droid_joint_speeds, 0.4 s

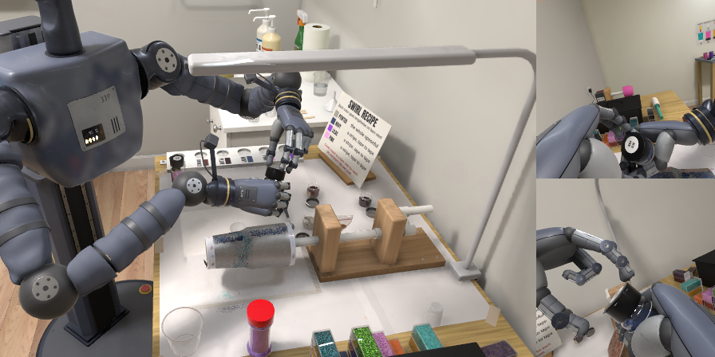R joints 51 17 -70 109 11 -44 106, 497 176 220, 4 87 -49, 98 7 21, 0, tips 16 46 119, 22 54 122, 4 45 121, -12 52 122, -28 54 109. L joints 29 53 -10 122 85 -63 16, 485 174 288, 6 -55 -83, -82 45 -35, 62, tips 15 -9 124, 24 -86 126, 6 -85 126, -10 -40 66, -21 -39 60. Torso joints 661. Base. Camera 921 -549 811, -45 70 -56, 83 56 3

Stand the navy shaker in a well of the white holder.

[0.00, 0.00, 0.00, 0.00, 0.00, 0.00, 0.00, 1.00, 0.000, 0.000, 0.000, -0.001, 0.002, 0.003, 0.000, 0.000, 0.000, 0.000, 0.000, 0.000, 0.000, 0.000, 0.000, 0.07, -0.03, -0.04, -0.04, -0.03, -0.01, 0.04, 0.34, 0.000, 0.000, 0.000, 0.000, 0.000, 0.000, 0.003, -0.003, -0.001, 0.000, 0.000, 0.003, 0.000, 0.000, 0.000, 0.000, 0.000, 0.000, 0.000]
